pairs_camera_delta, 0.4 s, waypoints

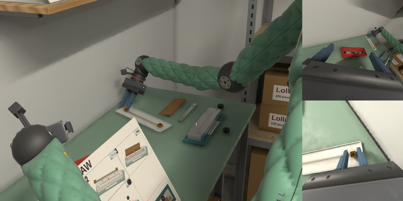R -118 21 1699, -41 91 -5, -70 -28 66, 27. L -266 86 920, -19 -3 98, 92 -36 17, 110. Base. Camera 1584, -3 -91 -42

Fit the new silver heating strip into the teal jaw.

R: position x=+0 y=+11 z=+5 rotation rx=+0.2 ry=+0.1 rz=+0.0 | L: position x=+0 y=+0 z=+0 | base forward=+0 left=+0 turn_left=+0.0
